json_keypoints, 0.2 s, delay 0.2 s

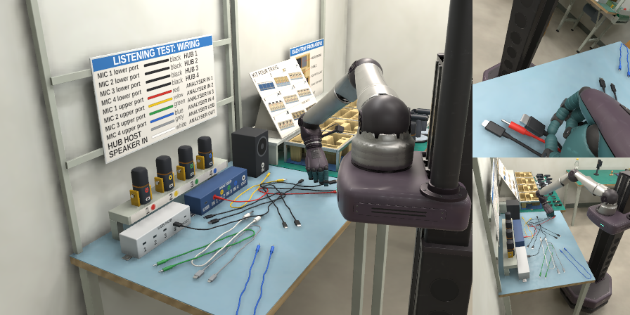R 231 -449 31, -17 -4 -99, -21 98 0, 0, tips 17 38 107, 19 52 109, 7 45 65, -10 42 57, -22 41 52. Base. Camera 93 1107 729, 27 -90 -35, -96 -27 -4
{"arm": {"points": [250.5, -443.9, 149.5, 232.6, -458.4, 31.3, 228.5, -438.8, 31.2], "thumb": [16.6, 38.1, 106.9], "index": [19.2, 51.7, 108.6], "middle": [6.5, 44.7, 64.7], "ring": [-10.1, 42.3, 57.3], "little": [-21.9, 41.4, 52.3]}, "base": [0.0, 0.0, 0.000]}

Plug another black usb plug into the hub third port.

{"arm": {"points": [260.4, -439.3, 161.9, 241.5, -452.5, 43.7, 238.7, -432.7, 43.6], "thumb": [19.6, 54.6, 96.5], "index": [22.0, 37.2, 98.1], "middle": [6.5, 45.0, 63.2], "ring": [-9.9, 42.1, 56.5], "little": [-21.6, 41.4, 52.3]}, "base": [0.0, 0.1, 0.000]}
